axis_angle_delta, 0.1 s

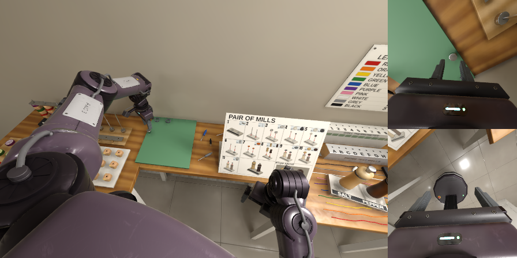R 371 -56 165, 0 0 -100, 0 -100 0, 110. L 492 594 78, 0 0 -100, 25 97 0, 37. Base. Head 33 49. Camera 121 46 755, 54 36 -76, 55 -84 0

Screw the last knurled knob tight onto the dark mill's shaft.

right position: 0.0 0.0 0.0
left position: 0.0 0.2 -0.1; rotation: 0.84 -0.45 0.31 0.2
base: 0.0 0.0 0.0
